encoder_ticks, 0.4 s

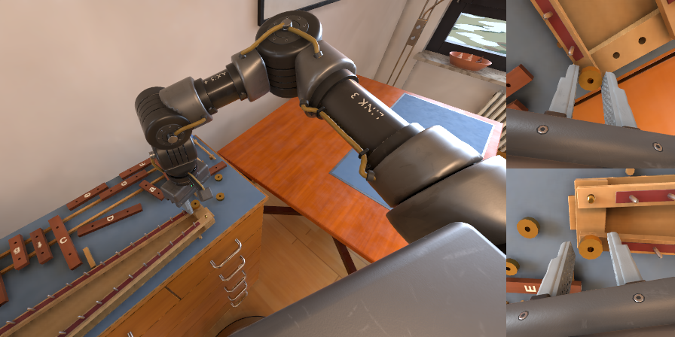R joints 99 0 -109 96 -71 7 151, 474 -7 1008, 1 0 -100, -57 82 0, 37. L joints 110 78 -120 134 -80 -4 -150, 328 450 1009, 0 0 -100, -91 42 0, 26. Torso joints 830. Base. Camera 121 -30 1522, 60 -25 -76, -39 -92 0
3177,2047,813,3140,1245,2127,3769,37,3300,2931,687,3569,1142,2003,337,26,830,0,0,2048

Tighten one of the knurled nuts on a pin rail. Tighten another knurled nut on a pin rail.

3221,2033,747,3150,1322,2163,3189,31,3307,2929,677,3567,1145,2002,939,37,829,0,0,2048
